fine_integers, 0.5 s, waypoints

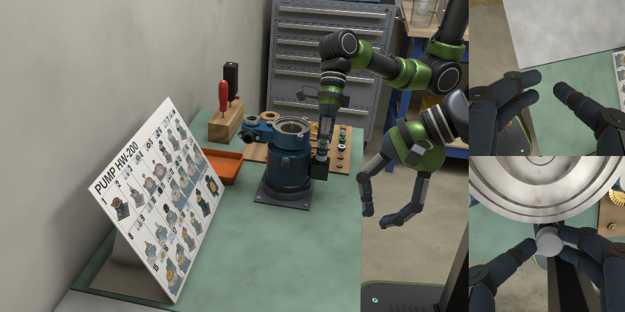R 428 -4 165, 1 -1 -100, -17 -98 1, 20, tips 0 -18 145, 12 20 146, -12 19 146. L 399 457 293, 34 25 -91, 87 -45 20, 13, tips 0 15 145, 12 -14 147, -12 -15 147. Base. Camera 590 1042 740, 5 -85 -52, -100 -7 2
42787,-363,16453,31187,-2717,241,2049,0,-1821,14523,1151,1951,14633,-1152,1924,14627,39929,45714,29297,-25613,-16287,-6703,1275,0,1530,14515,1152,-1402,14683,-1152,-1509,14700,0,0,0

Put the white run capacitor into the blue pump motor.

42741,-365,15600,31188,-2718,241,567,0,-1017,14260,1152,1336,14456,-1152,1334,14455,39927,45703,29302,-25607,-16281,-6708,1237,0,1456,14444,1151,-1423,14693,-1151,-1552,14688,-6,5,3
